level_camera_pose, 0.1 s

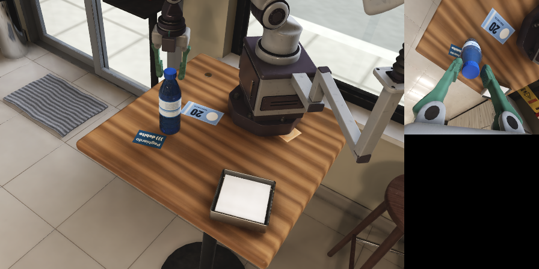R -46 589 842, -1 100 0, 99 0 -10, 40. Camera 795, 4 69 72, 100 -6 0
R489647461499600500599500490040

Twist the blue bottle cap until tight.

R489643460499600500599501489040
